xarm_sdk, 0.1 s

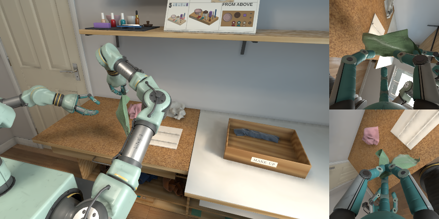R 615 -8 315, 52 11 -85, -84 -9 -53, 0, tips 0 -4 148, 6 4 149, -9 8 149. L 550 118 231, 49 -76 -43, 67 1 74, 48, tips 0 32 147, 28 -16 146, -28 -16 146. Base. Camera -141 -421 666, 85 22 -47, 25 -97 1
right.set_servo_cartesian([614.7, -8.4, 315.4, -147.8, 2.3, -82.1])
right.set_gripper_position(0)
right.move_thumb(0.0, -4.0, 148.0)
right.move_index(6.4, 4.2, 148.5)
right.move_middle(-9.1, 7.5, 149.1)
left.set_servo_cartesian([549.9, 117.6, 231.5, 120.5, 31.0, 49.6])
left.set_gripper_position(289)
left.move_thumb(0.0, 32.2, 146.7)
left.move_index(27.8, -16.1, 146.3)
left.move_middle(-27.9, -16.0, 146.3)
base.move(0.0, 0.0, 0.0)

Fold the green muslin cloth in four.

right.set_servo_cartesian([608.0, -15.0, 317.6, -147.7, 2.4, -73.3])
right.set_gripper_position(43)
right.move_thumb(0.0, 11.2, 140.2)
right.move_index(-11.6, -6.2, 136.6)
right.move_middle(10.0, -6.2, 137.0)
left.set_servo_cartesian([549.5, 112.5, 239.2, 120.2, 30.6, 47.1])
left.set_gripper_position(246)
left.move_thumb(0.0, 27.9, 145.1)
left.move_index(23.0, -13.4, 144.6)
left.move_middle(-23.1, -13.4, 144.7)
base.move(-0.1, 0.1, 0.0)
